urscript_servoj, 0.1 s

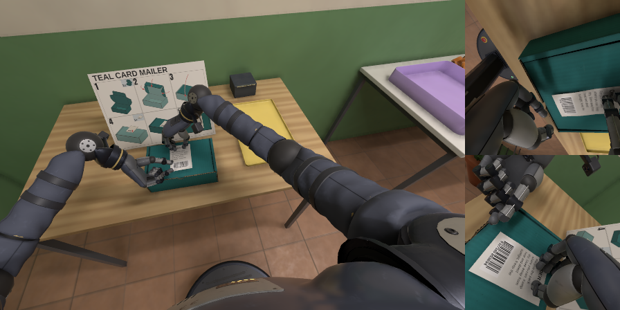R joints 55 1 -46 57 66 -74 -51, 596 63 869, 0 1 -100, 7 100 1, 19, tips 16 31 123, 21 64 125, 4 66 125, -13 68 122, -28 70 109. L joints 35 39 -39 99 87 -84 150, 490 98 903, 15 -95 -29, 39 -21 89, 4, tips 15 -33 124, 15 -61 125, 7 -43 73, -10 -40 66, -21 -39 60. Torso joints 711. Base. Head -15 54. Camera 120 -19 1413, 57 -15 -80, -25 -97 0
servoj([0.9583, 0.0231, -0.8074, 0.9877, 1.1517, -1.2892, -0.8954]) # right
rq_move(205) # right
set_thumb([0.016, 0.031, 0.123]) # right
set_index([0.021, 0.064, 0.125]) # right
set_middle([0.004, 0.066, 0.125]) # right
set_ring([-0.013, 0.068, 0.122]) # right
set_little([-0.028, 0.070, 0.109]) # right
servoj([0.6104, 0.6817, -0.6796, 1.7202, 1.5133, -1.4705, 2.6128]) # left
rq_move(243) # left
set_thumb([0.015, -0.033, 0.124]) # left
set_index([0.015, -0.061, 0.125]) # left
set_middle([0.007, -0.043, 0.073]) # left
set_ring([-0.010, -0.040, 0.066]) # left
set_little([-0.021, -0.039, 0.060]) # left
set_torso([0.711])
set_base([0.000, 0.000, 0.0000])
set_head([-0.2544, 0.9358])

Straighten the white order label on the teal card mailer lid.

servoj([0.9544, 0.0206, -0.8088, 0.9734, 1.1510, -1.2842, -0.9034]) # right
rq_move(197) # right
set_thumb([0.015, 0.029, 0.124]) # right
set_index([0.021, 0.065, 0.125]) # right
set_middle([0.004, 0.067, 0.125]) # right
set_little([-0.028, 0.069, 0.109]) # right
servoj([0.6131, 0.6794, -0.6801, 1.7132, 1.5152, -1.4729, 2.6087]) # left
set_index([0.015, -0.062, 0.125]) # left
set_middle([0.007, -0.043, 0.074]) # left
set_little([-0.021, -0.039, 0.059]) # left
set_base([0.000, 0.000, 0.0003])
